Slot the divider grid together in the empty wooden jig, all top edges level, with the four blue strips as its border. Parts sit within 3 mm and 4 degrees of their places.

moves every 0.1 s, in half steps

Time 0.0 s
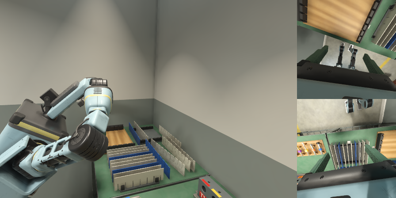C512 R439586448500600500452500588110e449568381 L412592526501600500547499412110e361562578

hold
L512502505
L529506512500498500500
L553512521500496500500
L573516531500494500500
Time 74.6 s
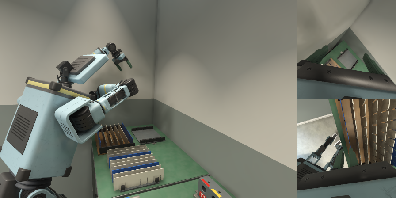C512 R399616550499600500593501536017e464540512 L446515622552577538578475443110e364522575

B475530501
B475531501
B477528501
B480524501
R506500500502500501500 B486517501
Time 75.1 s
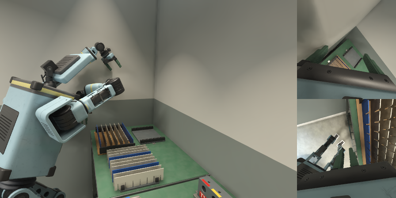C512 R378616549500600500593500536017e444540512 L424515622552576538578474444110e343522574

B493509500
L507502501
hold
hold
R497500500
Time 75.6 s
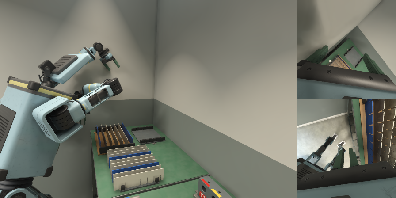C512 R376616549499600501593501536017e442540512 L422515622552577538578475444110e341522574

hold
hold
hold
hold
hold
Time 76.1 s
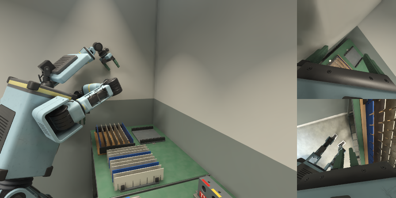C512 R376616549499600501593501536017e441540512 L422515622552576538578475444110e340522574

R501500498500502500500
R518500489500508500500
R539502479500516500500
R561502468500524500500
R575502459500532500500
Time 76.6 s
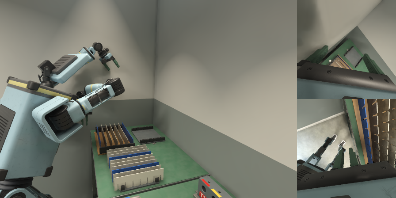C512 R383616545499600501597500526017e448540506 L422515622552576538578474444110e340522574

R583502452500536500500
R586504452499536502500e556494416
R584504454499536502500e550496414
R584502454498536499500
R586502452498536499500
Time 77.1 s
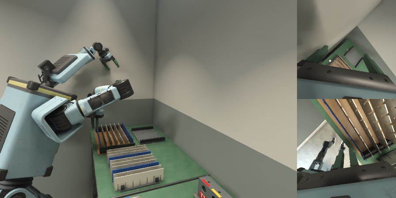C512 R407617533499600501600501492017e463539483 L422515622552576538578474443110e340522574

R586504452498536499500
R584504451500536500500
R583502450500536500500
R580504447498536499500e518516399
R577504444498536499500
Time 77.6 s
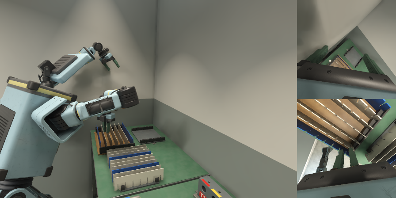C512 R430618520499600501591501459017e472545456 L422515622552576538578474444110e340522574

R574502442498536499500
R572502438498536499500
R569504432500536500500e495556395
R567504428500536500500
R562504424498538499500
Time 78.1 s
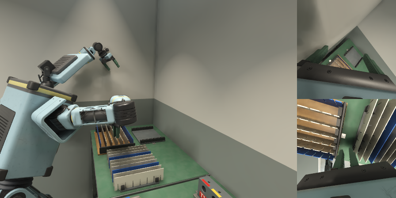C512 R449619503499600501572501431017e471558428 L422515622552576538578474443110e340522574

R558504423498538499500
R556504419498536499500
R555504418498534499500
R551512422498532499500
R545522436500530500500
